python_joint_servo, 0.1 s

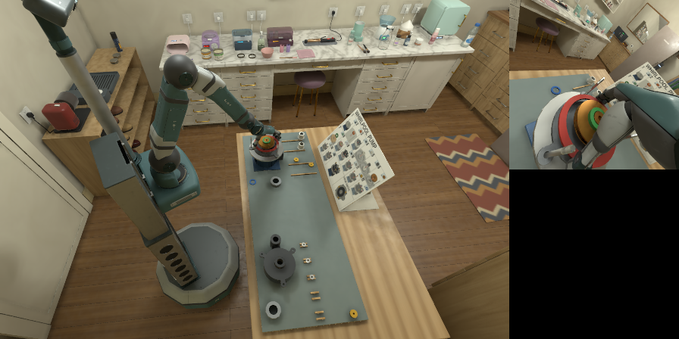R joints 2 18 131 -6 0, 534 -3 1026, 1 0 -100, 100 -4 1, 96, tips 15 -20 119, 21 112 121, 4 113 123. Torso joints 720. Base. Camera 6 -718 1921, 34 53 -78, 84 -54 0
arm.servo_j([0.038, 0.311, 2.280, -0.109, 0.005])
arm.gripper.move(0.096)
arm.move_thumb(0.015, -0.020, 0.119)
arm.move_index(0.021, 0.112, 0.121)
arm.move_middle(0.004, 0.113, 0.123)
torso.move(0.720)
base.move(0.000, 0.000, 0.000)

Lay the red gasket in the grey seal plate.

arm.servo_j([0.036, 0.314, 2.287, -0.129, 0.003])
arm.move_thumb(0.015, -0.014, 0.121)
arm.move_index(0.021, 0.105, 0.123)
arm.move_middle(0.004, 0.108, 0.123)
